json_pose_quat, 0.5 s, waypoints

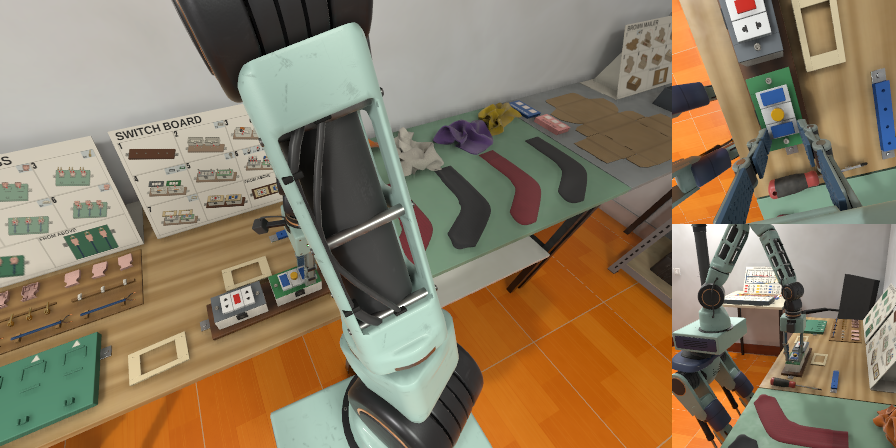R 377 25 75, 0 4 -100, 100 3 0, 43. Base. Camera -8 106 688, 60 -25 -76, -38 -93 0
{"arm": {"position": [0.377, 0.025, 0.075], "rotation": [0.014, -0.696, -0.718, -0.012], "gripper": 0.043}, "base": [0.000, 0.000, 0.000]}

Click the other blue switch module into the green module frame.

{"arm": {"position": [0.376, 0.025, 0.066], "rotation": [0.013, -0.696, -0.718, -0.013], "gripper": 0.034}}
